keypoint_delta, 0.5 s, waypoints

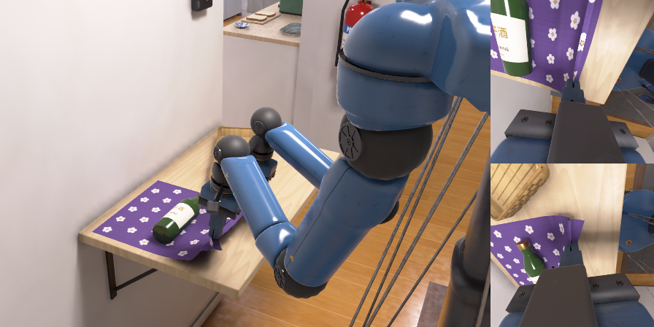R 34 753 1213, -15 99 8, 88 17 -44, 2. L -45 752 1052, -15 99 8, 89 17 -43, 2. Base. Camera 828, 2 48 88, 100 -3 0

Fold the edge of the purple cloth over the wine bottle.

R429442536478493510486499506 L421440540494499502502501498 B500500500
